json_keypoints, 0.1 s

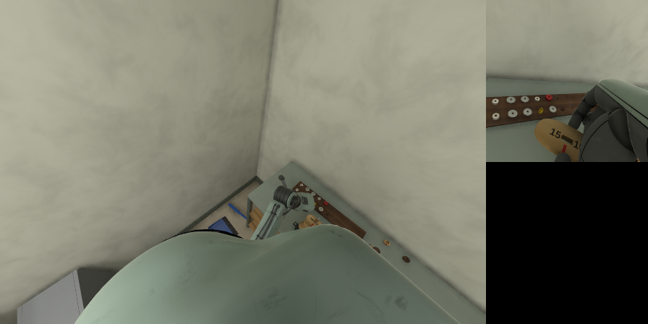R 158 -471 218, 15 -12 -98, -63 -78 0, 22, tips 22 27 129, 23 84 130, 8 53 81, -14 50 72. Base. Head -40 54. Camera 86 -46 1020, 46 -38 -80, -64 -77 0
{"arm": {"points": [140.0, -457.4, 336.3, 170.7, -454.9, 218.4, 144.3, -487.6, 218.3], "thumb": [22.2, 27.4, 128.9], "index": [22.9, 84.2, 130.2], "middle": [7.9, 52.7, 81.4], "ring": [-13.5, 50.0, 72.4]}, "base": [0.0, 0.0, 0.000], "head": [-0.691, 0.936]}

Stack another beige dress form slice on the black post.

{"arm": {"points": [109.6, -460.5, 369.2, 135.7, -458.5, 251.3, 123.2, -482.7, 251.2], "thumb": [22.2, 31.4, 127.9], "index": [23.5, 79.8, 129.2], "middle": [7.9, 53.4, 78.6], "ring": [-13.5, 51.0, 69.6]}, "base": [0.0, 0.0, 0.001]}
